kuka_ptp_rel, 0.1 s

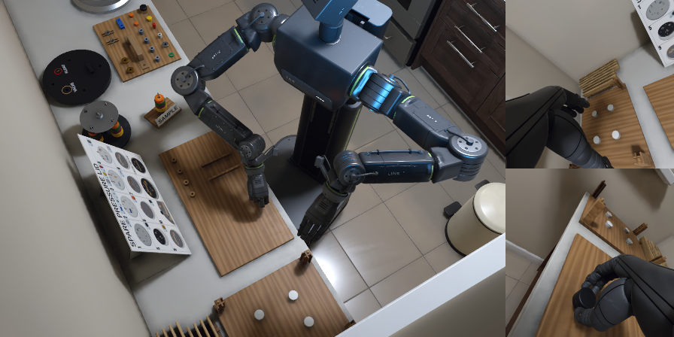R joints 66 24 -97 110 36 -54 46, 414 62 45, 0 0 -100, 60 80 0, 23, tips 13 22 104, 20 58 105, 5 58 105, -8 34 53, -18 33 48. L joints 138 70 -126 123 79 -67 54, 483 280 315, 0 0 -100, -100 0 0, 81, tips 13 10 103, 18 -89 104, 3 -90 105, -11 -90 102, -24 -88 86. Torso joints 739. Base. Camera 969 443 1515, -37 -28 -88, -63 77 2

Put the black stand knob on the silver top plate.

R: PTP_REL {A1 0.52, A2 3.95, A3 0.49, A4 1.73, A5 0.95, A6 0.59, A7 -0.61}
R: GRIP(8.1)
R: SET_thumb({thumb_x -0.3, thumb_y 1.8, thumb_z 0.2})
R: SET_index({index_x -0.2, index_y -0.9, index_z -0.1})
R: SET_ring({ring_x 0.1, ring_y 0.0, ring_z -1.4})
L: PTP_REL {A1 0.00, A2 0.03, A3 -0.01, A4 -0.02, A5 0.01, A6 0.01, A7 -0.05}
